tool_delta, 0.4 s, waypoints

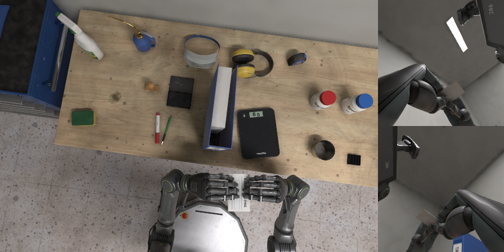R 215 919 -126, -100 0 4, 0 -100 0, 0, tips 18 44 148, 25 63 150, 5 62 150, -15 62 145, -33 64 130. L 168 919 -126, 100 0 -6, 0 100 3, 0, tips 18 -46 148, 25 -63 149, 5 -63 147, -15 -65 144, -33 -61 130. Camera 1170, 1 99 12, 100 -1 0

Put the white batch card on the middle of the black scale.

R500500500500500500499t501511496i500496498m500498499r500496500l500497500 L500500500500500500502t500501500i500498499m500498500r500498500l500498500
